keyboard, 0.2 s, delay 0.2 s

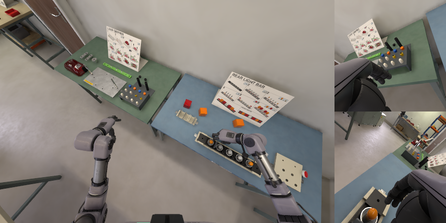R 349 772 132, -4 100 2, -91 -5 42, 40, tips 15 18 125, 23 70 126, 5 75 126, -11 40 66, -27 38 60. L -308 661 181, 0 100 0, 0 0 -100, 96, tips 15 12 123, 26 -105 124, 5 -106 125, -16 -106 122, -40 -102 103. Base. Head 0 66. Camera 892, 0 91 41, 100 0 0

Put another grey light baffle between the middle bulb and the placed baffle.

R> a27 w40 e1 l1 x10 thumb 0 1 0
